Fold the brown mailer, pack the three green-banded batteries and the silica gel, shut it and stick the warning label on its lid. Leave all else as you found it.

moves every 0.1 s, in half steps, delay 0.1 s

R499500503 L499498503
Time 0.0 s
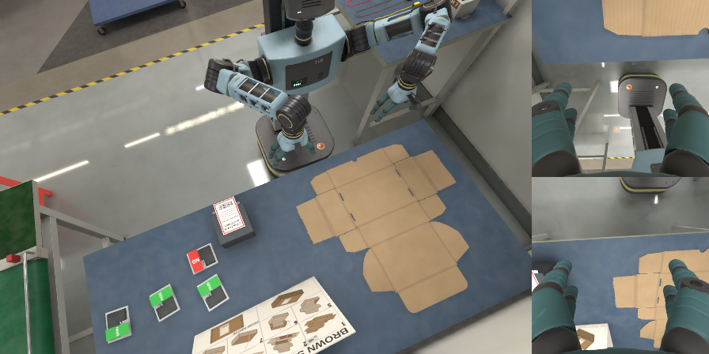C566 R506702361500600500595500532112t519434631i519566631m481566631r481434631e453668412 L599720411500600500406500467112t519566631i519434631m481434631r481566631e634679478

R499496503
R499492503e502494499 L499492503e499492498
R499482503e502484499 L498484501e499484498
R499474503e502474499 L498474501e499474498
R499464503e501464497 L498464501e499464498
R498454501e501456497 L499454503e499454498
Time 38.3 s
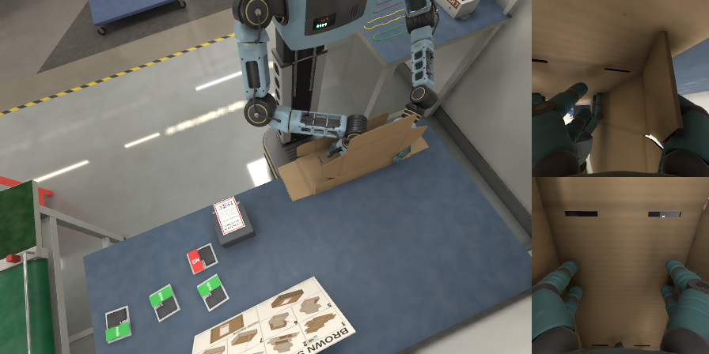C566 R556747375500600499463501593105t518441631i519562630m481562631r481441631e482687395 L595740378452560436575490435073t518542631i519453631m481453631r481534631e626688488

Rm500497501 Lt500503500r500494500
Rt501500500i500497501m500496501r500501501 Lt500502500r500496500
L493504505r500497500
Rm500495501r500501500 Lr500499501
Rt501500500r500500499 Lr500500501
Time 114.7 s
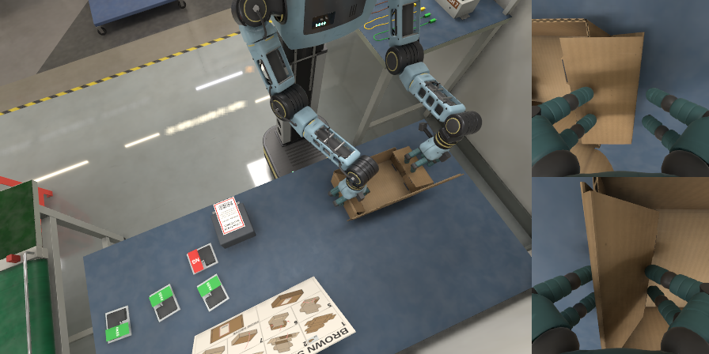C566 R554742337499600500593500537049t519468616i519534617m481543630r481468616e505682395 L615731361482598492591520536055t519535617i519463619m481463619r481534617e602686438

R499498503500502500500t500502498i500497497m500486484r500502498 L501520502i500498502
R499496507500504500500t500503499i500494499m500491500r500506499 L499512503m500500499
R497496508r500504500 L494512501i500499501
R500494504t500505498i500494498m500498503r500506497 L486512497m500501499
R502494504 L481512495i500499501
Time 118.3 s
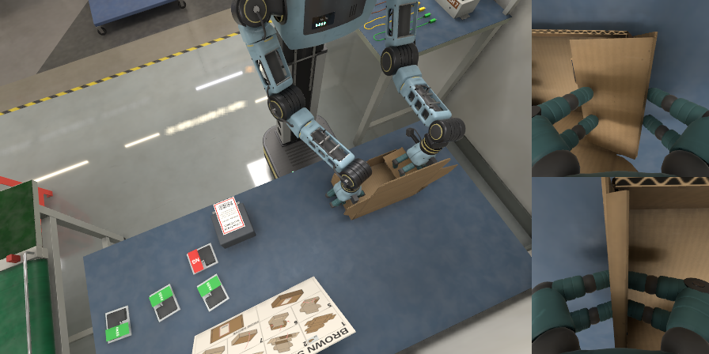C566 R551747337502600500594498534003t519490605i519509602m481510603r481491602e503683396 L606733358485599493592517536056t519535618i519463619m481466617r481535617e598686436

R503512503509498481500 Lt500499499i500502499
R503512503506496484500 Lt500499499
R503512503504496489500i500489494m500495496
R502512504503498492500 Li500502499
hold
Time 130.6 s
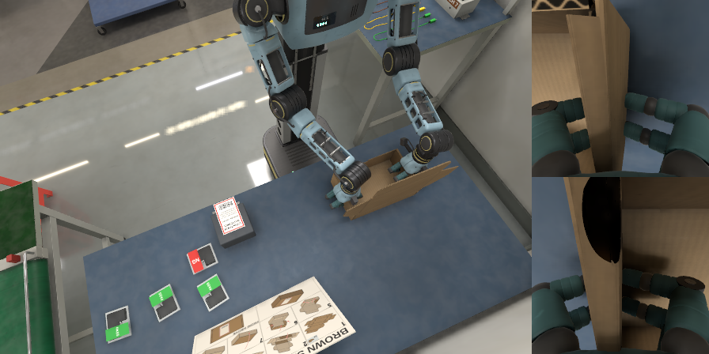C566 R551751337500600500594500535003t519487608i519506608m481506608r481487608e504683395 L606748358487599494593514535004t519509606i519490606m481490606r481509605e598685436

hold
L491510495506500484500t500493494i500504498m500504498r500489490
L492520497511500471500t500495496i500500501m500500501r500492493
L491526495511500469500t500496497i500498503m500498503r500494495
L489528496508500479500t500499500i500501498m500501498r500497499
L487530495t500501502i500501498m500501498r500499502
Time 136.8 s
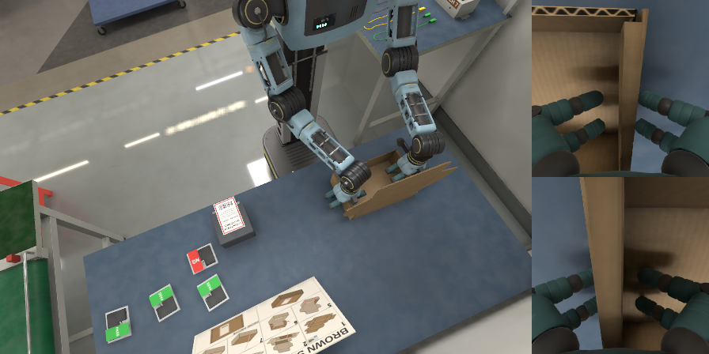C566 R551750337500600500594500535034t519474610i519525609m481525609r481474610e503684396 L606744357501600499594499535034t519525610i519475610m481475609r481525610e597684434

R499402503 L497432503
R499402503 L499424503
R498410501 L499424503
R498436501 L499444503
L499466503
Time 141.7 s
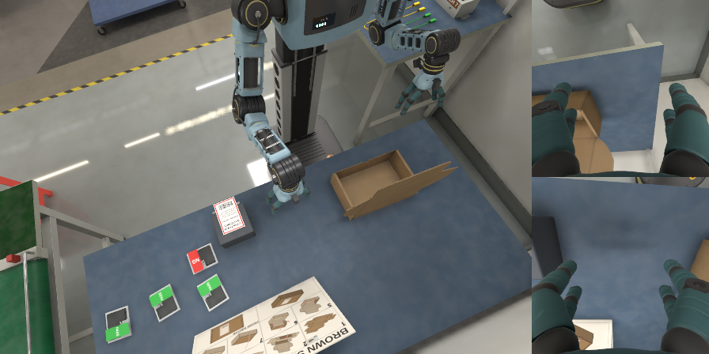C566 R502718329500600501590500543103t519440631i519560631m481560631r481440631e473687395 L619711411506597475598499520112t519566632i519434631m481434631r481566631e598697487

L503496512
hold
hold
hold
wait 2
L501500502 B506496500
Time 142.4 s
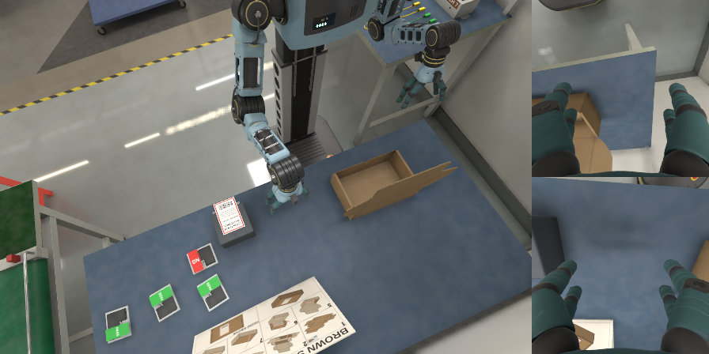C566 R501718329499600501590500543103t519440631i519560631m481560631r481440631e472686395 L620709414506596474598499519112t519566632i519434631m481434631r481566631e598696491

B515489500
B526480501
B536473501
B544467501
B549463501
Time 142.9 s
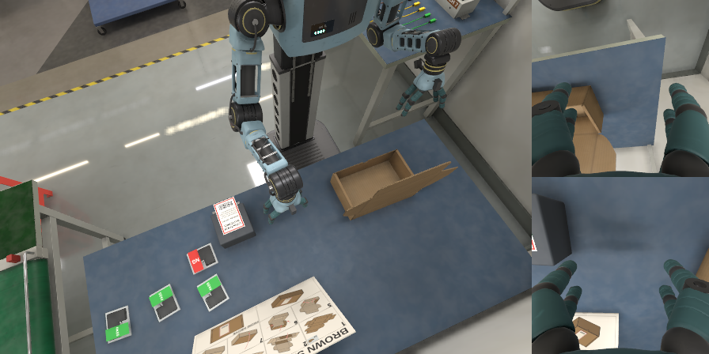C566 R499717321499600500590501543103t519440631i519560631m481560631r481440631e469686383 L618709406506596473598499519112t519566632i519434631m481434631r481566631e594697479

B551461502
B551461502
B548463501
B543467501
B536473501
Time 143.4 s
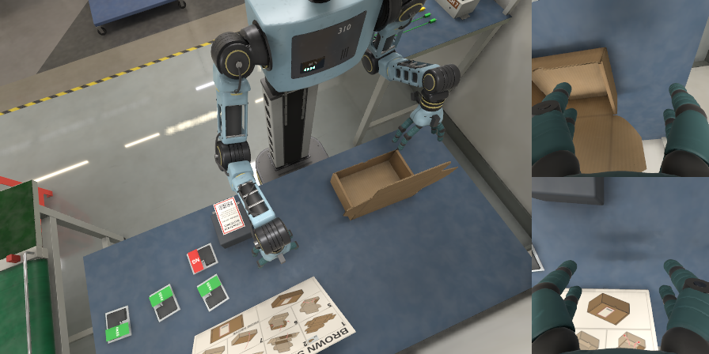C566 R491718288499600501590500544103t519440631i519560631m481560631r481440631e461686352 L609710374507596474598499520112t519566632i519434631m481434631r481566631e585696448

B527480501
B517487501
hold
hold
hold
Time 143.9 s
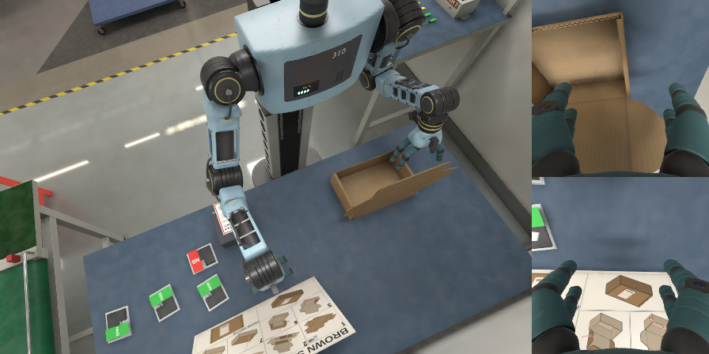C566 R486719270499600501590500544103t519440631i519560631m481560631r481440631e456687337 L604710356507596474598498520112t519566632i519434631m481434631r481566631e581696434

hold
hold
hold
hold
hold
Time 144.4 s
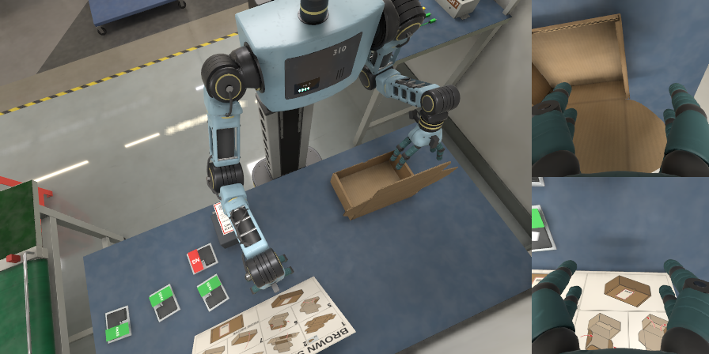C566 R486718270499600501590500544103t519440631i519560631m481560631r481440631e457686337 L605710357507596474598499520112t519566632i519434631m481434631r481566631e581697434

hold
hold
hold
R474506496
R446514491500498500500
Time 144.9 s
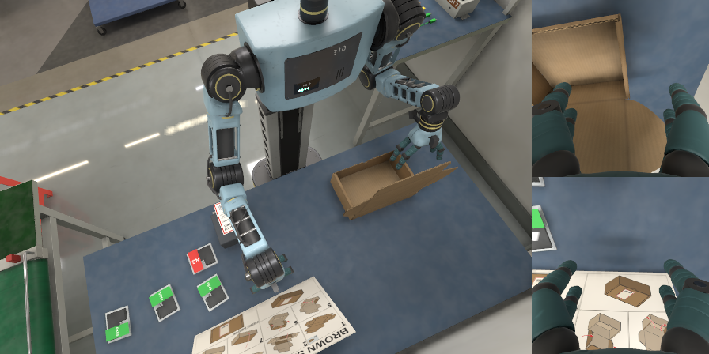C566 R486718270499600501590500544103t519440631i519560631m481560631r481440631e457686337 L605710357507596474598499520112t519566632i519434631m481434631r481566631e581696434

R403526483500496500500
R370534478500494500500
R346540471499492498500
R333544468497492499500
R331544469497492499500e436476504
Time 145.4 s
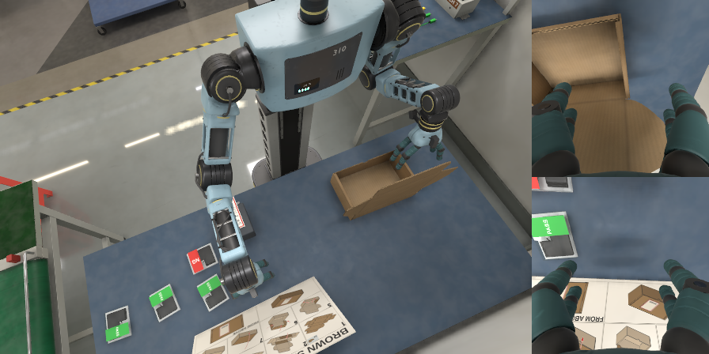C566 R469723267500600501588500547103t519440631i519560631m481560631r481440631e447685338 L605709357507596474598499520112t519566632i519434631m481434631r481566631e581696434

R339540472498492501500
R366532478
R399524483498494501500
R437514490
hold
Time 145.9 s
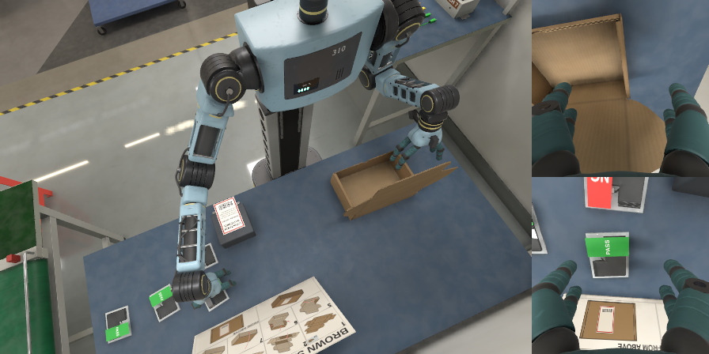C566 R440731262501600501586499551103t519440631i519560631m481560631r481440631e437680338 L604709357507596474598499520112t519566632i519434631m481434631r481566631e581696434

hold
R496500502
hold
hold
R502520499t500505500i500495500m500496500r500505500
R506542498
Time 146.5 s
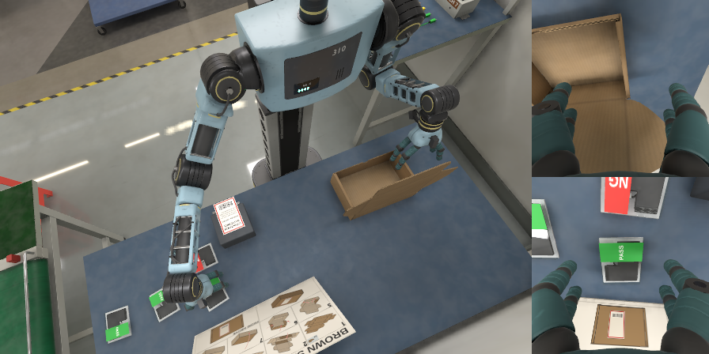C566 R436732261500600500586500552103t519440631i519560631m481560631r481440631e436679337 L604709357507596474598499520112t519566632i519434631m481434631r481566631e581696434

R507560497m500496500r500505500
R506566498t500504500i500496500m500496500r500505500
R504562498t500504500i500496500m500496500r500505500
R502554499t500504500i500496500m500496500r500505500
R501538502t500504500i500496500m500496500r500505500
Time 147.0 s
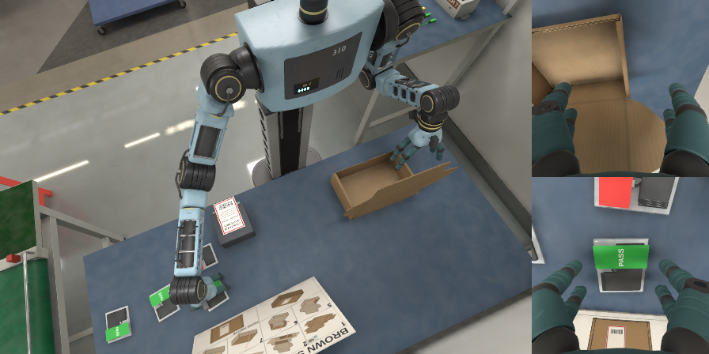C566 R437741260501600500586499552091t519447631i519554631m481555631r481446631e438680336 L604709357507596474598499520112t519566632i519434631m481434631r481566631e581696434

Rt500504500i500496500m500496500r500505500
Rt500504500i500496500m500496500r500505500
Rt500504500i500496500m500496500r500505500
Rt500504500i500496500m500496500r500505500
Rt500504500i500496500m500496500r500505500
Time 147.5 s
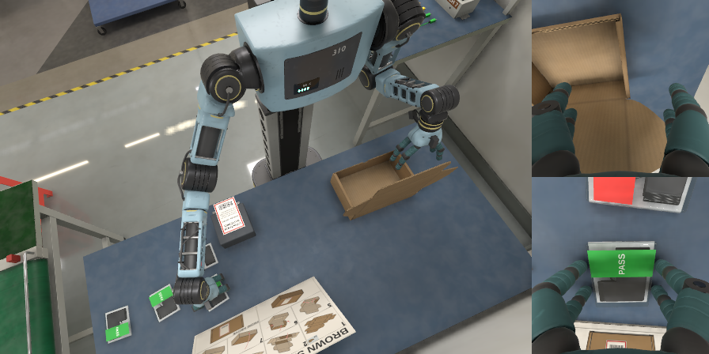C566 R437747260500600500586500552080t519453631i519549631m481549631r481453631e440680335 L604709357507596474598499520112t519566632i519434631m481434631r481566631e581696434

Rt500505500i500495500m500496500r500505500
Rt500505500i500501500m500501500r500501500
Rt500502500i500496500m500496500r500504500
Rt500505500i500489500m500490500r500510500
Rt500508500i500483500m500483500r500515500
Rr500514499
Rm500486500r500514499
Ri500486500
hold
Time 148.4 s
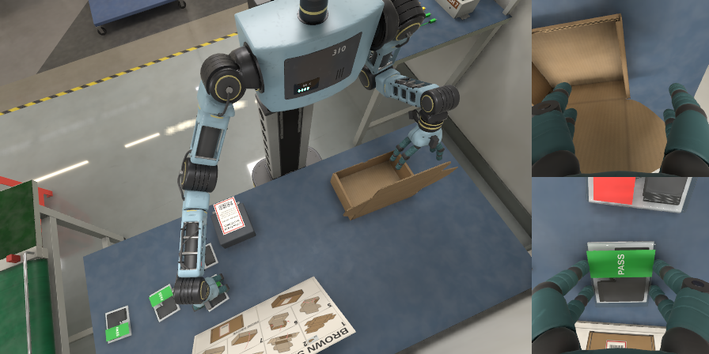C566 R437747260500600500586500552071t519457631i519545631m481545631r481458631e440680335 L604709357507596474598499520112t519566632i519434631m481434631r481566631e581696434

hold
hold
R502496504
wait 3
R502474504
R508450508
R539436529500502500500
R574436555500504500500
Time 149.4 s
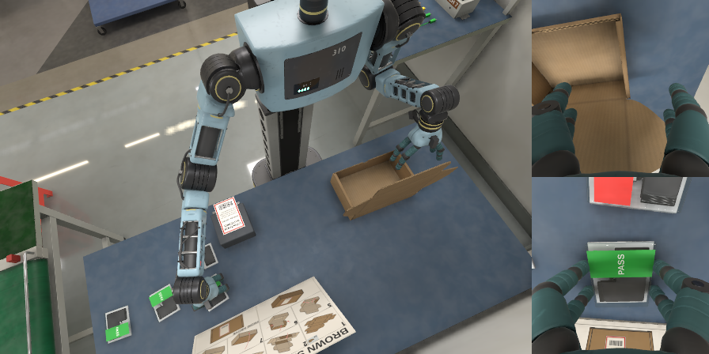C566 R437745260500600500586500552071t519457631i519545631m481545631r481458631e439680336 L604709357507596474598499520112t519566632i519434631m481434631r481566631e581696434

R611446580500506500500e511546565
R635456598500506500500e524552570
R647464608502508499500e537552569
R651468611502508499500e543546564
R654470612502508499500
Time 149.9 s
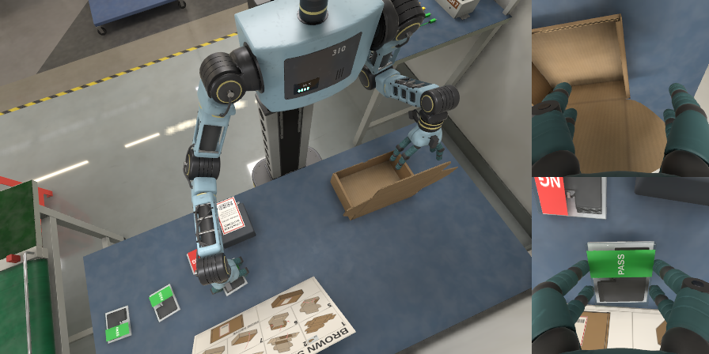C566 R456735273499600499587501549071t519457631i519545631m481545631r481458631e440688348 L604709357507596474598499520112t519566632i519434631m481434631r481566631e581696434

R654470612502508499500
R655470611502508499500
R655470611502508499500e569528542
R655470611501508497500
R655468611501508497500e549512512
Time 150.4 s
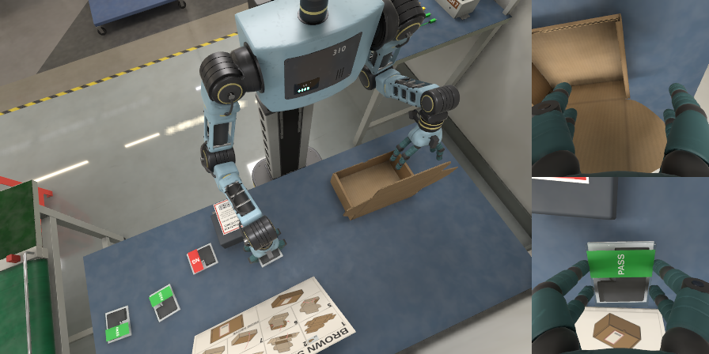C566 R486729294499600499590501544071t519457631i519545631m481545631r481458631e450695358 L605709357507596474598499520112t519566632i519434631m481434631r481566631e581696433

R655468611501508497500e521496473
R655468611501508497500e508484438
R652472613504508498500e519478420
R647472613504508498500e541474414
R644474610504508498500e567474423
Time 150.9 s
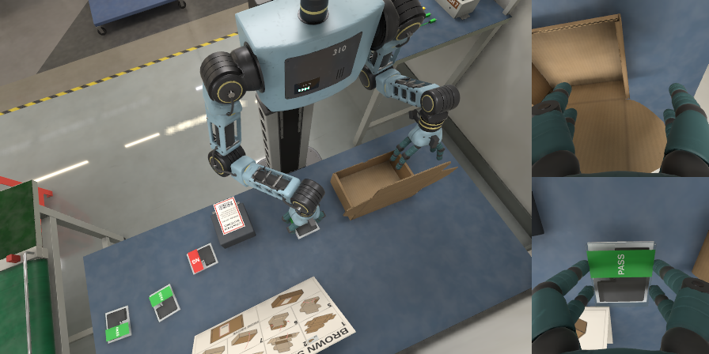C566 R516723314499600499592501539071t519457631i519545631m481545631r481458631e456695354 L605710357507596474598499520112t519566632i519434631m481434631r481566631e581696434

R635474605502508499500e583474435
R615478588e581478456
R586482567501504497500e569482472
R553488542e544488485
hold
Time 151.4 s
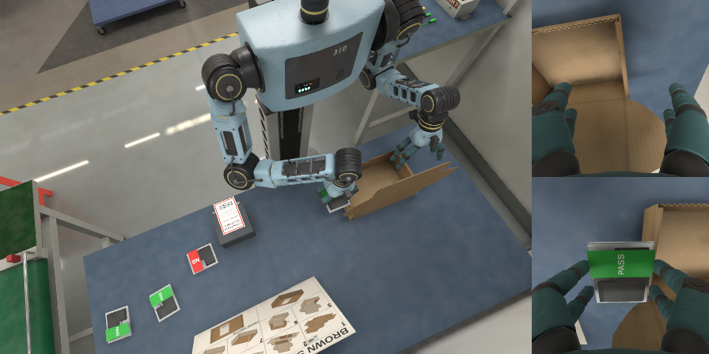C566 R540719332499600499594501535071t519457631i519545631m481545631r481458631e470690342 L605710357507596474598499520112t519566632i519434631m481434631r481566631e581696434

hold
hold
hold
hold
hold
hold
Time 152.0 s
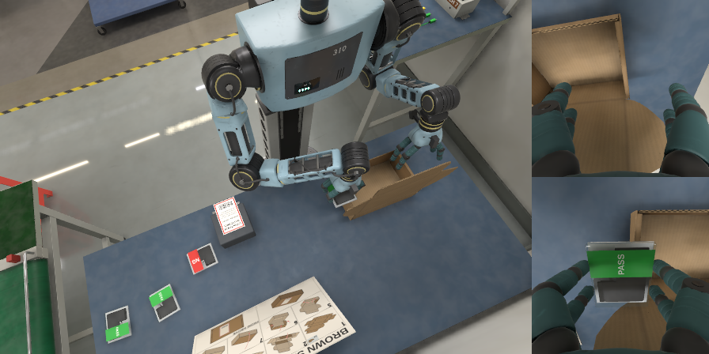C566 R544718335500600500594500535071t519457631i519545631m481545631r481458631e473689341 L605710357507596474598499520112t519566632i519434631m481434631r481566631e581696434

R498502501
hold
hold
R496500502
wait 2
R498498501
B500501500
B500508500
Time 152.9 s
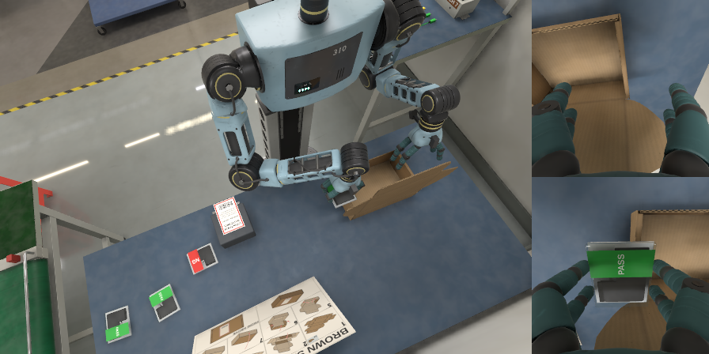C566 R544718335500600500594500535071t519457631i519545631m481545631r481458631e472689341 L605710357507596474598499520112t519566632i519434631m481434631r481566631e581696434

B500520500
B501534500
B501545500
B502552500
B502554500
